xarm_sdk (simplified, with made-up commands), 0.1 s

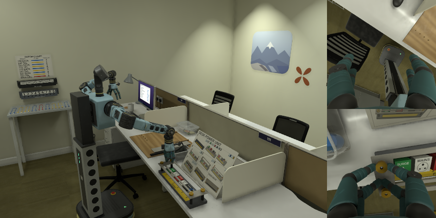R 297 -562 838, 0 0 -100, -33 -94 0, 18, tips 18 -17 131, 19 17 131, -19 7 127, -19 -5 127. L 310 322 1126, 0 1 -100, 34 -94 -1, 112, tips 19 66 131, 19 -66 131, -19 -66 131, -19 66 131. Base. Camera -634 -1800 1672, 56 78 -28, 81 -59 -2
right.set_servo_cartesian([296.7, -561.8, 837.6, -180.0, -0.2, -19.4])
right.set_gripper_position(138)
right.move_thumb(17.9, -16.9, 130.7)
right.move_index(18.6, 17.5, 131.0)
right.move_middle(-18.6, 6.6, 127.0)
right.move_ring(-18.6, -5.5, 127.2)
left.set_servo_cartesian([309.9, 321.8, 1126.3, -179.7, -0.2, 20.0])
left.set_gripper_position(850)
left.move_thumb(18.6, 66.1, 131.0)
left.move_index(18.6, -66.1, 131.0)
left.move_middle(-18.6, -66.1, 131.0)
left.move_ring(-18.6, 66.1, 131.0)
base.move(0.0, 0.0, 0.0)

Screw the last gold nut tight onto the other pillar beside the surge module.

right.set_servo_cartesian([304.0, -552.2, 837.1, -179.5, -0.3, -58.6])
right.set_gripper_position(24)
right.move_thumb(18.1, -4.9, 125.9)
right.move_index(18.6, -1.0, 123.2)
right.move_middle(-18.6, 0.2, 123.8)
right.move_ring(-18.6, 0.6, 123.6)
left.set_servo_cartesian([310.0, 321.4, 1126.4, -179.7, -0.2, 20.0])
